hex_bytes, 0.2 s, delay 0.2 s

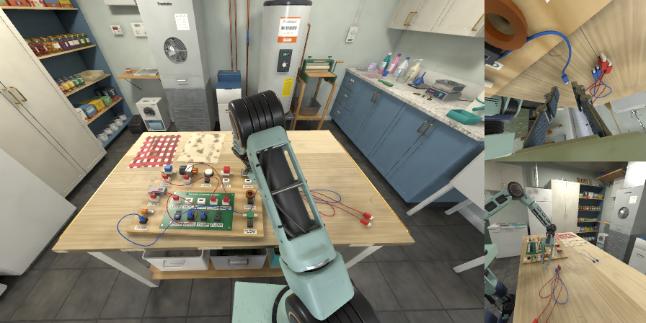R 167 621 440, 60 75 -29, 43 1 90, 33. Base. Camera 675, 0 68 74, 100 0 0

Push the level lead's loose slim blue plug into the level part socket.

82E7FB84F7F97FF7F7C1F800800800
